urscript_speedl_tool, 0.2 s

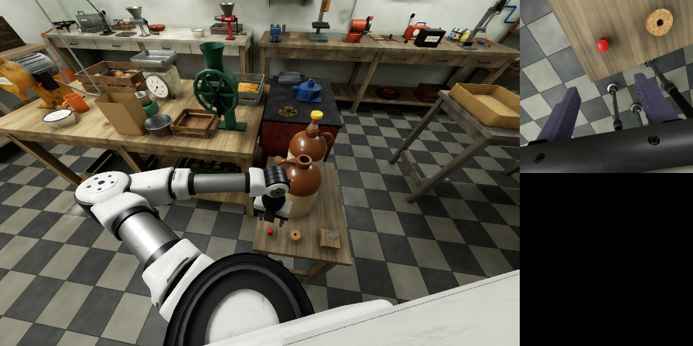R 40 577 272, 0 100 0, 95 0 -31, 62. Base. Camera 749, 0 76 65, 100 0 0

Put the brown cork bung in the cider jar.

speedl(in_tool([0.058, 0.182, 0.129, 0.02, -0.04, 0.29]), a=5)
rq_move(111)
set_base([0.000, 0.000, 0.00])
